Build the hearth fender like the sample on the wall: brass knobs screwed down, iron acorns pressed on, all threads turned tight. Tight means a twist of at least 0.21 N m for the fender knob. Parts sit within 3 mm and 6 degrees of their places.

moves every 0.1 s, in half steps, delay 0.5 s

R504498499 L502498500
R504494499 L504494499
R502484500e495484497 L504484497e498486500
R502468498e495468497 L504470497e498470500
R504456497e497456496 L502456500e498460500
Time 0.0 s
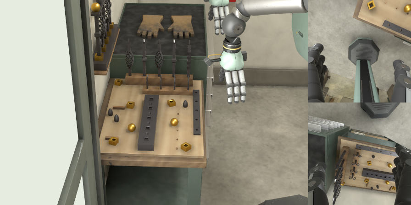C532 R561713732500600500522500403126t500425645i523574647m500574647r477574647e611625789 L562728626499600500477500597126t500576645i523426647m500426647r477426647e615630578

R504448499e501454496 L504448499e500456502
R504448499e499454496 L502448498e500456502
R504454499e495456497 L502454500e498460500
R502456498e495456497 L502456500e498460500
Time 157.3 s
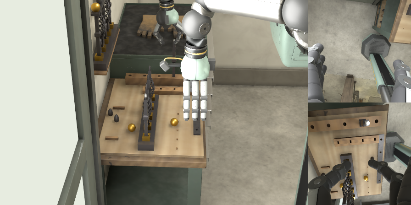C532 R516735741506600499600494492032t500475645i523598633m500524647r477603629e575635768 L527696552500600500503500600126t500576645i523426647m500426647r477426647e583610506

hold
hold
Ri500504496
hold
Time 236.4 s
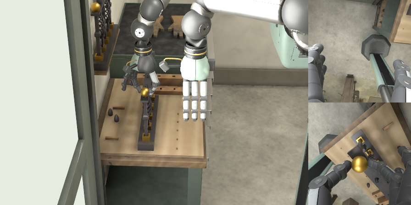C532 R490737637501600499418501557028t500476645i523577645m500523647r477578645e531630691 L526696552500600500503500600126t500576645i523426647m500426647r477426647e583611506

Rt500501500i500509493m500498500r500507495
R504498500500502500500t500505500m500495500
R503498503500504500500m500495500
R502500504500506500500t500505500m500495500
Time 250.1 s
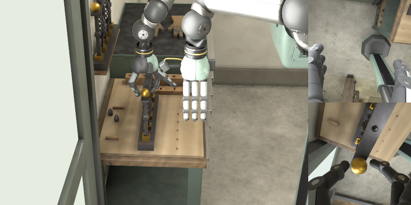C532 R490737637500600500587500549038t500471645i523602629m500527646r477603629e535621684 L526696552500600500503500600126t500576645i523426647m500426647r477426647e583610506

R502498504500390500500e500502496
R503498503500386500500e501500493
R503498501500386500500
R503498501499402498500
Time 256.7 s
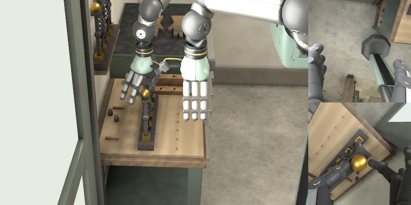C532 R490737636500600500434500424034t500473644i523586641m500525646r477585642e530636693 L527696552500600500503500600126t500576645i523426647m500426647r477426647e583610506

R503500503500384500500t500499500e512472473
R504500505500384500500r500504496
R503498503500386500500r500502498e509482481
R502498504499388498500i500501499e502496490
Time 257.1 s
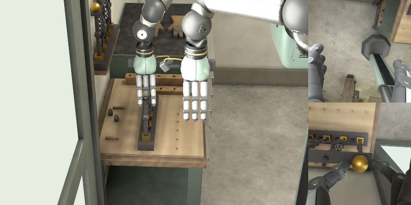C532 R490737636500600500529500404037t500472644i523598633m500527646r477598634e533627688 L527696552500600500503500600126t500576645i523426647m500426647r477426647e583610506

R502498504499388498500e499502494
R502498504500388500500r500502498e500502496
R502498504500388500500e500502496
R503498503500390500500e498504496
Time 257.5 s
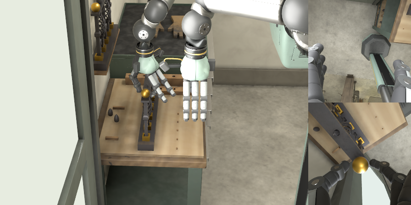C532 R490737637500600500587500451037t500471644i523602630m500527646r477598633e535622685 L527696552500600500503500600126t500576645i523426647m500426647r477426647e583610506

R503498501500390500500r500504496e498504496
R503498503499388498500e500502496
R502498504499386498500e500502496
R501498502500388500500e499504498
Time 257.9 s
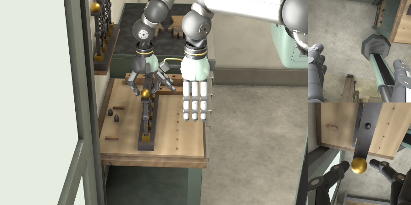C532 R490737637500600500595500532038t500471644i523601630m500527646r477596635e535620683 L527696552500600500503500600126t500576645i523426647m500426647r477426647e583610506

R501498502500390500500e497506499
R503498501500388500500e497506499
R503498503499388498500
R503498503499386498500
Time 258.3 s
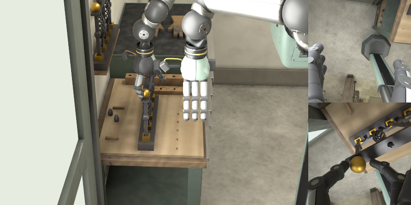C532 R490737637500600500529500596038t500471644i523601630m500527646r477595635e536620683 L527696552500600500503500600126t500576645i523426647m500426647r477426647e583610506

R501498502500406500500
R503498503500450500500
hold
hold
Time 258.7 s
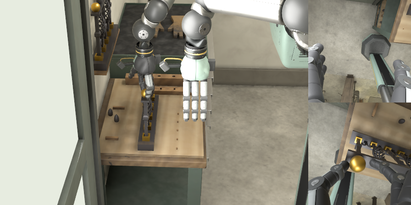C532 R490737637500600500458499591038t500471644i523601630m500527646r477595635e535620683 L527696552500600500503500600126t500576645i523426647m500426647r477426647e583610506

R502500504
hold
hold
R503500501
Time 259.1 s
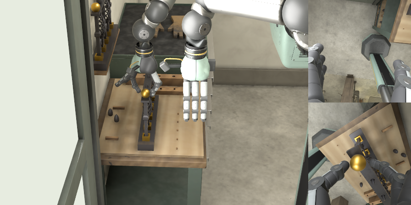C532 R490737636500600500412500547038t500471644i523601630m500527646r477595635e538617679 L527696551500600500503500600126t500576645i523426647m500426647r477426647e583610506

R503502501
R503502501
hold
hold
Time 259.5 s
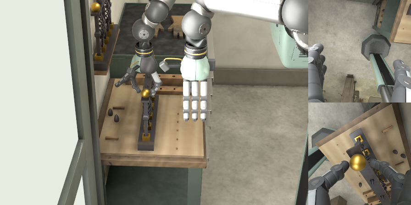C532 R489737637500600500412500547038t500471644i523601630m500527646r477595635e538617679 L526696552500600500503500600126t500576645i523426647m500426647r477426647e583610506

hold
R503498503500502500500t500502500m500497500r500507494e494512507
R503498503500504500500t500504500m500495500e491516510
R501498502500506500500e493514510
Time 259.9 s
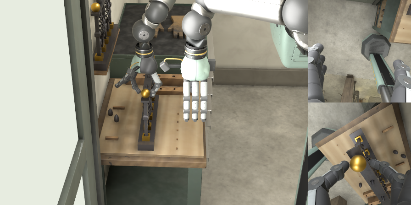C532 R489738636500600500412500548038t500471644i523601630m500527646r477595635e537617679 L527696552500600500503500600126t500576645i523426647m500426647r477426647e583610506

R501498502500506500500t500504500m500496500e493514505
R503500501498506501500t500504500m500496500
R503500501498512501500m500496500r500503497
R503498501500550500500t500498500m500496500e485532520
R503498501501594502500t500504499i500501499m500492497e477554536
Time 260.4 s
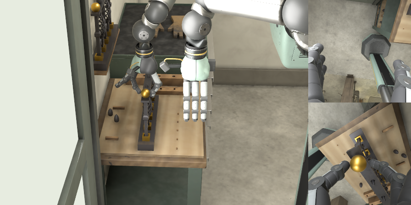C532 R490738637500600500413500549033t500473644i523601630m500524646r477599633e536619681 L527696552500600500503500600126t500576645i523426647m500426647r477426647e583610506

R503500503501612502500t500517494i500498501m500475488r500500499
R502498504500616500500t500528488i500495504m500462478r500498502
R503496501498618501500t500530486i500494505m500460475r500495504
R502496499499616503500t500530486i500495504m500459475r500495504
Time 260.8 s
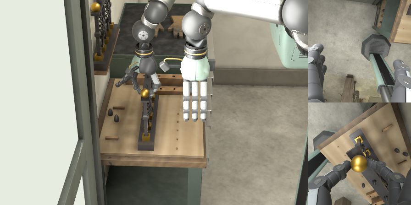C532 R489738636500600500416500554027t500476644i523601630m500521647r477600632e536620683 L527696552500600500503500600126t500576645i523426647m500426647r477426647e583610506

R503496501501616502500i500496503r500495504
R504494500500618500500r500496503e495526502
R504494500498616501500i500497502r500497502
R502494499498616501500
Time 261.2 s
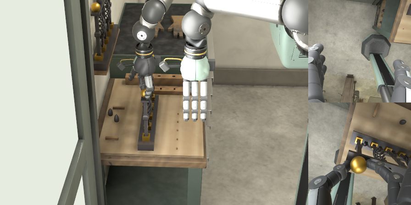C532 R489738637500600500478500598023t500477644i523597634m500518645r477597634e532630690 L526696552500600500503500600126t500576645i523426647m500426647r477426647e583610506

R503494501498616501500e497514497
R503494501500616500500i500499501r500498501
R503494501501616502500e499504494
R503494501499616503500r500497501e500496491
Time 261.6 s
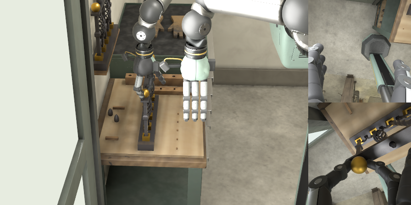C532 R490738637500600501569500572023t500478644i523591639m500518645r477591639e530638693 L527696552500600500503500600126t500576645i523426647m500426647r477426647e583611506

R503494501498616501500r500497502e501492493
R503494501498618501500r500496502e500498496
R501494502500618500500i500501499r500496502e500500496
R503494501500618500500e500496491
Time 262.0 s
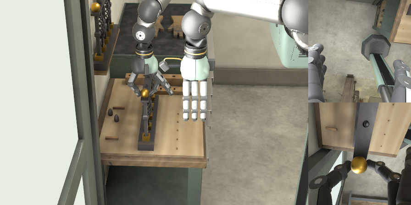C532 R490739636500600500600500493023t500478644i523589640m500518645r477588640e529641694 L527696552500600500503500600126t500576645i523426647m500426647r477426647e583611506

R503494501501618502500r500497501
R503494503501616502500e499502494
R503494503500618500500r500497501e501494493
R503494503500618500500e500500496
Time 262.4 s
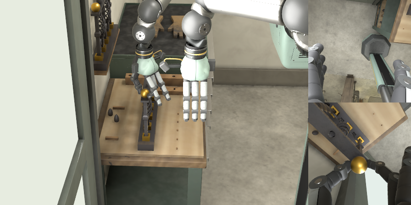C532 R490739636500600500567500426023t500478644i523587641m500518645r477585642e529640694 L527696552500600500503500600126t500576645i523426647m500426647r477426647e583611506

R503494503500618500500e500500496
R502494504500618500500e499506498
R503494501501616502500
R503494501500610500500e498514501
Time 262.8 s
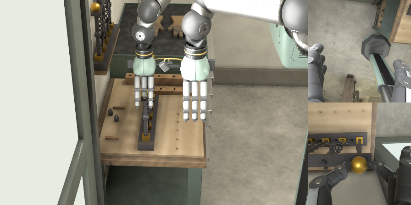C532 R489739636500600500486500401023t500478644i523584643m500518645r477580644e529641694 L526696552500600500503500600126t500576645i523426647m500426647r477426647e583611506

R503494501498568501500
R503494503500524500500
hold
hold
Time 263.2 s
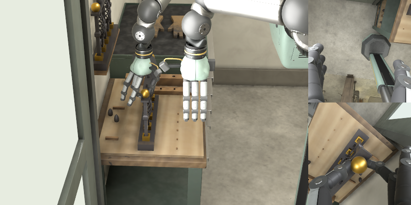C532 R489739636500600500415500447023t500478644i523584643m500518646r477579645e529641694 L526696552500600500503500600126t500576645i523426647m500426647r477426647e583611506

hold
hold
R503492503
R503490503
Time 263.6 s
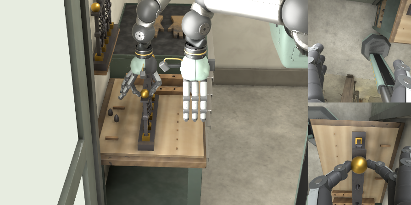C532 R489739636500600500400500497023t500478644i523584643m500518646r477579645e529643694 L526696552500600500503500600126t500576645i523426647m500426647r477426647e583611506

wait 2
Rt500527487m500460477r500499500
R504490500500498500500t500514495i500502499m500479492
R504490500500496500500t500499500i500501500m500499500r500501500
R504492500500494500500m500500499r500501500
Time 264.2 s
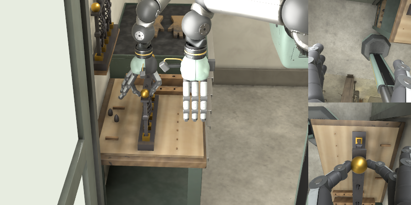C532 R489738637500600500400500497023t500478644i523584643m500518646r477579645e529643694 L526696552500600500503500600126t500576645i523426647m500426647r477426647e583611506

R505492502500486500500m500500499
R504498505500448500500t500500499i500499500m500500499
R502500505500406500500t500499500i500502499m500501500r500503499e504476489
R503500503500388500500t500495500i500504498m500505500r500504498
R503500503500384500500m500505500
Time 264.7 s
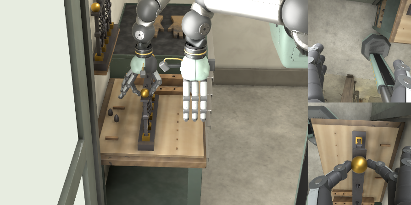C532 R489738637500600500400500496025t500477644i523585643m500519647r477578645e529642694 L526696552500600500503500600126t500576645i523426647m500426647r477426647e583611506

R503500503500382500500t500497500e506470484
R503498503500384500500i500507495r500510494
R505498502500384500500i500509493r500513492
R506500504502382499500t500500501i500507495r500513491e509470476
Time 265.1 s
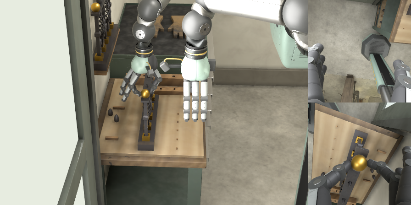C532 R490737636500600500409500458028t500475644i523584643m500521646r477580644e529639694 L527696552500600500503500600126t500576645i523426647m500426647r477426647e583611506

R502498505502384499500i500511491m500501501r500511492
R502498504500384500500r500508494
R504500505499382498500i500507494r500505496e511474475
R504498505499384498500i500507494
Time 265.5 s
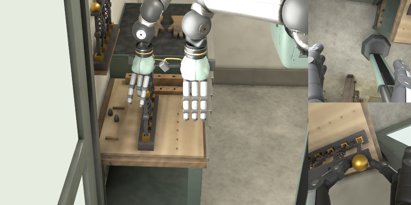C532 R490737636500600500484500401037t500472644i523590640m500526646r477587640e531631691 L527696552500600500503500600126t500576645i523426647m500426647r477426647e583610506

R503498503500386500500i500504496r500501499
R503498503500386500500i500504496r500501499e503494488
R503498503500388500500e500500496
R500498504499388498500e500502496
